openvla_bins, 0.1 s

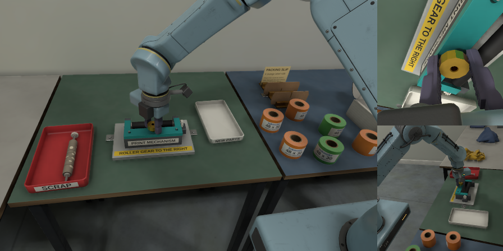R -84 7 660, -6 77 64, -76 -45 47, 28. Camera 510, 7 -77 -64

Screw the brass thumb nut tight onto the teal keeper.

126 129 127 126 161 155 65
